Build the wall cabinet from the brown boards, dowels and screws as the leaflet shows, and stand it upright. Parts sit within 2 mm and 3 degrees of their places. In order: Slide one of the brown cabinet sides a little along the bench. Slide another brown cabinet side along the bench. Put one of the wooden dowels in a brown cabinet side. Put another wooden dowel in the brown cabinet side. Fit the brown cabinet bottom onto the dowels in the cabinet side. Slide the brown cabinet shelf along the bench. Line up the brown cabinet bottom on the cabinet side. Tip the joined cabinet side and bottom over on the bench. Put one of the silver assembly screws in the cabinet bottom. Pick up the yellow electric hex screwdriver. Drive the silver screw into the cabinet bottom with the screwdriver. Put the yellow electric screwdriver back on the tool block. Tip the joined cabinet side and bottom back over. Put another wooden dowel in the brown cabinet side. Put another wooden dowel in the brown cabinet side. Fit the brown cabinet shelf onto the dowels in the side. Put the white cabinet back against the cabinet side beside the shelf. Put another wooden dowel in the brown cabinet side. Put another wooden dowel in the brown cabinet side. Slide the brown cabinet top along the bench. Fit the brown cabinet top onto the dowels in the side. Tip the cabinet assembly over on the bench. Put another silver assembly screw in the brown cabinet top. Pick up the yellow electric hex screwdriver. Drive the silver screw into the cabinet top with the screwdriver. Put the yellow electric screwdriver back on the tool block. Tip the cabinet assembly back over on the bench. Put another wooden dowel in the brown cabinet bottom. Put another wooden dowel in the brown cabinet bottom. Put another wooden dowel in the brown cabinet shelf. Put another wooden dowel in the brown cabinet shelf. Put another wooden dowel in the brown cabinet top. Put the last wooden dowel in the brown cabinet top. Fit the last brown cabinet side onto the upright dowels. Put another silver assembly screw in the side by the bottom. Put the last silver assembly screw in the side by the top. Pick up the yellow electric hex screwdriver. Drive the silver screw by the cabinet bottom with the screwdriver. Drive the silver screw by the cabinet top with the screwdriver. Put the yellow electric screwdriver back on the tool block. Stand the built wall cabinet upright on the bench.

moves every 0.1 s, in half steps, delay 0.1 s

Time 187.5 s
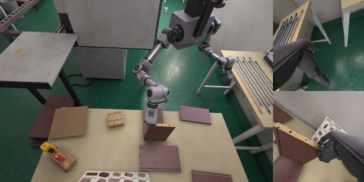C553 R535704342500600500488500401000t515543621i522568624m505545562r488543555l472540551e518686440 L730755487489598518447479582096t515512623i526397625m505394625r484394622l460398603e691715573

R567466491
R578468487
R588470488
R596474489
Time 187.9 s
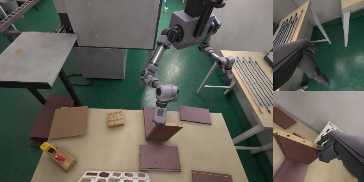C553 R550698341500600500489500401000t513543621i522568624m505545563r488543555l472540551e538692432 L730755488489598518447479582096t515512623i526397625m505394625r484394622l460398603e691715573

R594482487
R593490489
R593496489t516541470
R594502490
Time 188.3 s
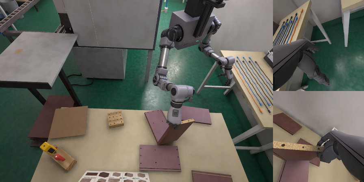C553 R570696338500600500489500401000t509543621i522565624m505545563r488543555l472540551e561695427 L730755487489598518447479582096t515512623i526397625m505394625r484394622l460398603e691715573

R593508489t519542469
R590516489
R593522489
R589528491
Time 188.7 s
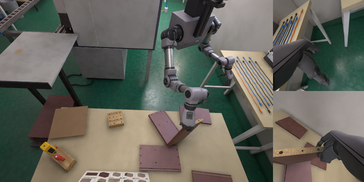C553 R589699336499600500489500401000t508542622i522564624m505545563r488543555l472540551e580694427 L730755487489598518447479582096t515512623i526397625m505394625r484394622l460398603e691715573

R592542493t520543468i497445455
R592564499t515544465i495447461
R596590507508500496500
R590618518t517542467m500499499
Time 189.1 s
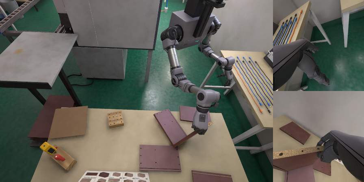C553 R606698330499600494488494401000t504545620i522564624m505548565r488543555l472540551e594690428 L729755485489598517447479582096t515512623i526397625m505394625r484394622l460398603e691715573

R583644528t519540469i495447460m500498499
R491506524503500500500t521538471m500498500
R458498538t523535473i496450461m500498500
Ri496452462m500498499 L495502522
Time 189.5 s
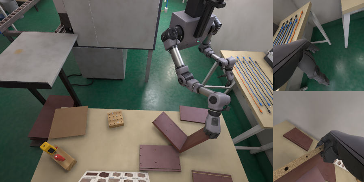C553 R613698329496599490488490401000t498549616i521557623m505549567r488543555l472540551e597690429 L731755487489598518446479582096t515512623i526396625m505394625r484394622l460398603e691715573

Rt524537472i496455463m500498499
hold
Rt526540471i497458464
hold
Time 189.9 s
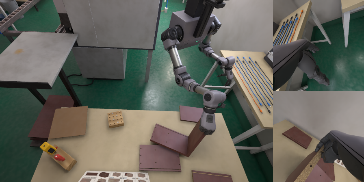C553 R612699330500600490488491401000t496547617i521552622m505548567r488543555l472541551e596690428 L730755487489598518447479582096t515512623i526396625m505394625r484394622l460398603e691715573

hold
Ri497457462m500499498
R497508503
hold
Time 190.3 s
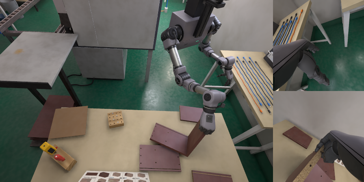C553 R612698330500600491488491401000t496547617i521552622m505547566r488543555l472541551e596690428 L730755487489598518447479582096t515512623i526396625m505394625r484394622l460398603e691715573

hold
hold
hold
hold
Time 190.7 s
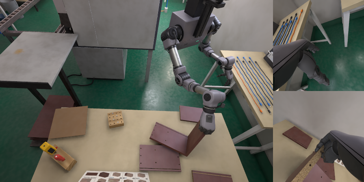C553 R612698330500600491488491401000t496547617i521552622m505547566r488543555l472541551e596690428 L730755487489598518447479582096t515512623i526396625m505394625r484394622l460398603e691715573

hold
hold
hold
hold
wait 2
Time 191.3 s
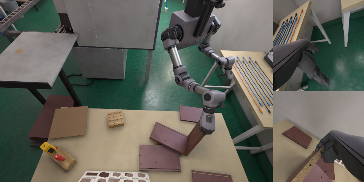C553 R612698330500600491488491401000t496547617i521552622m505547566r488543555l472541551e596690428 L730755487489598518447479582096t515512623i526396625m505394625r484394622l460398603e691715573

hold
hold
hold
hold
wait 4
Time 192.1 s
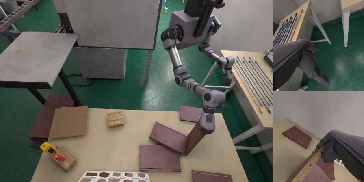C553 R612698330500600491488491401000t496547617i521552622m505547566r488543555l472541551e596690428 L730755487489598518447479582096t515512623i526396625m505394625r484394622l460398603e691715573

hold
hold
hold
hold
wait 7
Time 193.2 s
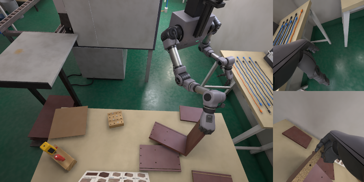C553 R612698330499600491488491401000t496547617i521552622m505547566r488543555l472541551e596689428 L730755487489598518447479582096t515512623i526396625m505394625r484394622l460398603e691715573

hold
hold
hold
hold
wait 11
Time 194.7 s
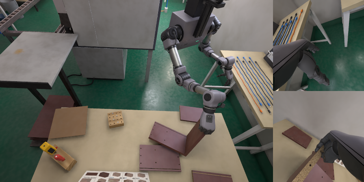C553 R612698330499600491488491401000t496547617i521552622m505547566r488543555l472541551e596689428 L730755487489598518447479582096t515512623i526396625m505394625r484394622l460398603e691715573

hold
hold
hold
hold
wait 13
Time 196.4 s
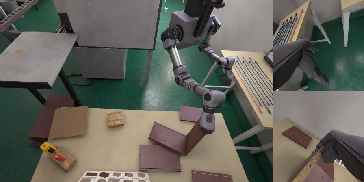C553 R612698330499600491488491401000t496548617i521552622m505547566r488543555l472541551e596689428 L730755487489598518447479582096t515512623i526396625m505394625r484394622l460398603e691715573

hold
hold
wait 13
R496506505504502501500
R493504505504506501500
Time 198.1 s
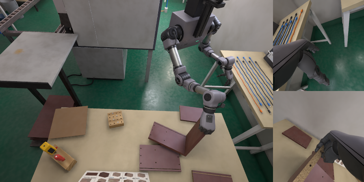C553 R611698330499600491488491401000t496548617i521552622m505547566r488543555l472541551e596689428 L730755487489598518447479582096t515512623i526396625m505394625r484394622l460398603e691715573

R486502507504510501500
R478500508504512501500
R470500508503516503500
R465500507503520503500
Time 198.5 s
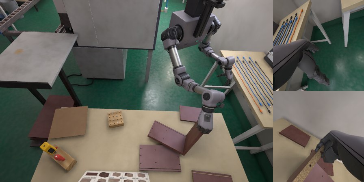C553 R607698331500600491480492402000t496547617i521552622m505547565r488543555l472541551e594691428 L730755487489598518447479582096t515512623i526396625m505394625r484394622l460398603e691715573

R461500509503524503500t526541470m500499498
R455500510505526504500
R451500509503528505500
R448498509503530505500
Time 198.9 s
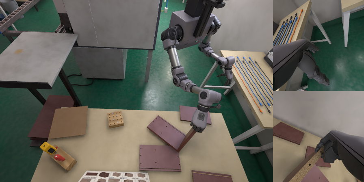C553 R598699333499600492462492408000t496546618i521552622m505546564r488543555l472541551e591693429 L730755487489598518447479582096t515512623i526396625m505394625r484394622l460398603e691715573

R445494509503532505500
R442492506503534505500
R444490505503534505500
R442490504505534504500
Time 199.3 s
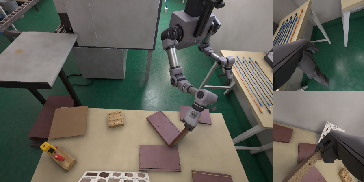C553 R586699335497600492440492420000t496546618i521552622m505546564r488543555l472541551e586693428 L730755488489598518447479582096t515512623i526396625m505394625r484394622l460398603e691715573

R442492501505534504500
R440494500505534504500
R440494497506534502500
R440494494506534500500
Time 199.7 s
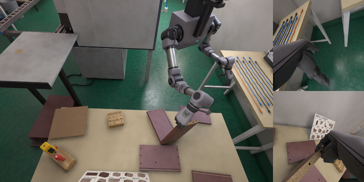C553 R574699336496600494422493438000t496546618i521552622m505546564r488543555l472541551e581691425 L730755488489598518447479582096t515512623i526396625m505394625r484394622l460398603e691715573

R440492494506532500500
R441494495504530498500
R443496496504528498500
R446496496507526498500
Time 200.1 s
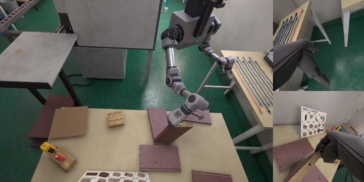C553 R561700335498600495410496457000t496546618i521552622m505546564r488543555l472541551e575688422 L730755488489598518447479582096t515512623i526396625m505394625r484394622l460398603e691715573

R453494497507524498500
R457494498505522497500
R464496499505518497500
R470496501506514500500
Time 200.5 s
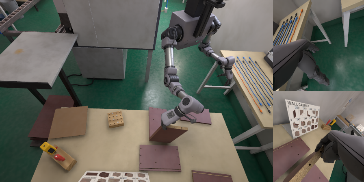C553 R552700335501600496404499472000t496546618i521552623m505546564r488543555l472541551e570685419 L730755488489598518447479582096t515512623i526396625m505394625r484394622l460398603e691715573

R482494500506510500500
R488494498506506500500
R493494499
R497494500506500500500
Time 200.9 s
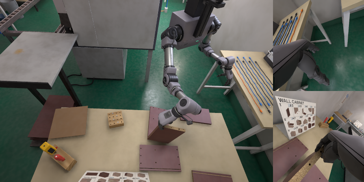C553 R549700335501600496403500477000t496546618i521552622m505546564r488543555l472541551e569684418 L730755487489598518447479582096t515512623i526396625m505394625r484394622l460398603e691715573

hold
R498494499
hold
hold
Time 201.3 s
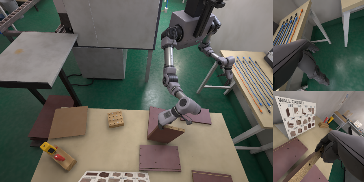C553 R549700335501600496403500477000t496546618i521552623m505546564r488543555l472541551e569684418 L730755487489598518447479582096t515512623i526396625m505394625r484394622l460398603e691715573

hold
hold
hold
hold
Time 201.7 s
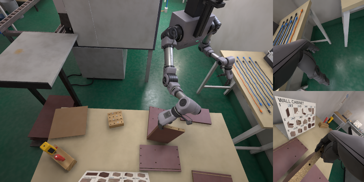C553 R549700335501600496403500477000t496546618i521552623m505546564r488543555l472541551e569684418 L730755487489598518447479582096t515512623i526396625m505394625r484394622l460398603e691715573

hold
hold
hold
hold
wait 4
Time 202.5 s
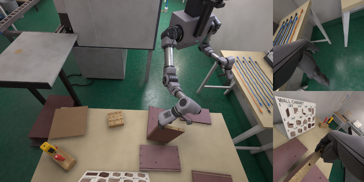C553 R549700335501600496403500477000t496546618i521552623m505546564r488543555l472541551e569684418 L730755487489598518447479582096t515512623i526396625m505394625r484394622l460398603e691715573

hold
hold
hold
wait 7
R499498502505500497500
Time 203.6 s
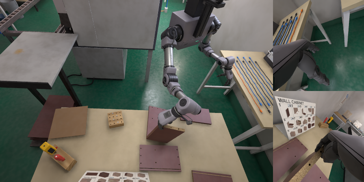C553 R549700335500600496403500477000t496547618i521552623m505546564r488543555l472541551e569684418 L730755487489598518447479582096t515512623i526396625m505394625r484394622l460398603e691715573

R495500503
R486502507504498495500
R481504510504498493500
R475504511503496490500
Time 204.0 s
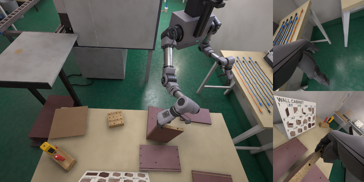C553 R546701337504600496403502476000t496546618i521552623m505546564r488543555l472541551e565685420 L730755487489598518447479582096t515512623i526396625m505394625r484394622l460398603e691715573

R474506509503496490500
R471508510505498488500
R472508508505498488500
R471510507505498488500
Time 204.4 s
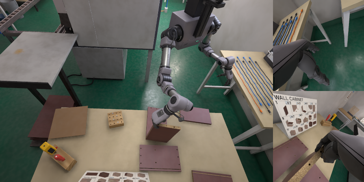C553 R541703338511599494404510474000t496546618i521553623m505546564r488543555l472541551e556688422 L730755487489598518447479582096t515512623i526396625m505394625r484394622l460398603e691715573

R474510507503500490500
R478508505505500491500
R483506504505500491500
R489506504
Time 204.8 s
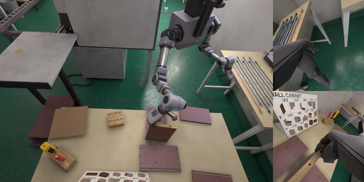C553 R536705339518598493405516474000t496546618i521552623m505546564r488543555l472541551e549688424 L730755487489598518447479582096t515512623i526396625m505394625r484394622l460398603e691715573

R492504504505498497500
R496502502505498497500
R500506500500498497500t525541471m500499499
Rt521530483i497468477m500499501r500499503l500499502
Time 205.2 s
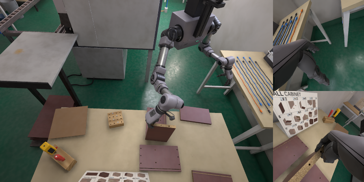C553 R535705339520598491405517473000t496546618i521552622m505546563r488543555l472541551e547689425 L730755487489598518447479582096t515512623i526396625m505394625r484394622l460398603e691715573

Rt516503500i500496497m500498506r500497506l501498505
Rt515476506i502520503m500498509r500499507l500499506
Rt516472506i502526503m500499505r500498507l501498506
Rt517474504i502525503m500500504r500499505l500499504
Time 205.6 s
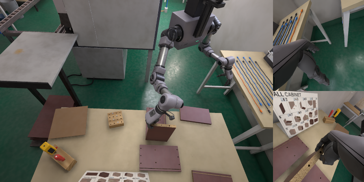C553 R535706340520598492405517473015t505526623i522568625m505543571r489541563l473538557e546689425 L730755487489598518447479582096t515512623i526396625m505394625r484394622l460398603e691715573

Rt516484501i501513501m500500504
Rt516491500i500501500m500500505
Rt514496500i500496500m500501505
Rt509500500m500501504
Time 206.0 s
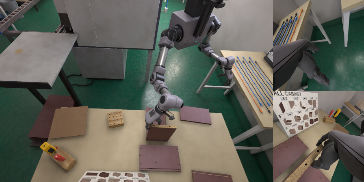C553 R535706340520598493405517472037t518509624i523579626m505543575r489540566l473538559e546689425 L730755487489598518447479582096t515512623i526396625m505394625r484394622l460398603e691715573

Rt501523497i498480496m500500499r500500499l500500499
Rt501548487i497459485m500500497r500500497l500500497
R504502498t505564470i495444468
Rt509549476i496452473m500500497r500500497l500500498
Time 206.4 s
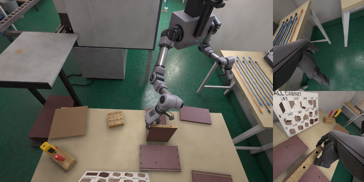C553 R534706340520598493405517472000t514545616i521550617m505544573r489540563l473538557e546689425 L729755487489598518447479582096t515512623i526396625m505394625r484394622l460398603e691715573

Rt505521489i498479488m500500497r500500497l500500498
Rt503468512i503529513m500500502r500500503l500500503
Rt502464512i503535514
Rt503468510r500500504
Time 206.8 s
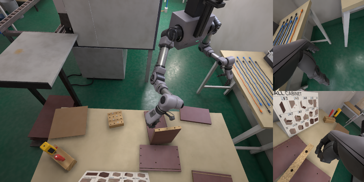C553 R535706340520598493405518473001t513535621i522560623m505543574r489540565l473538558e547689425 L730755487489598518447479582096t515512623i526396625m505394625r484394622l460398603e691715573

Rt502483503
hold
hold
hold
hold
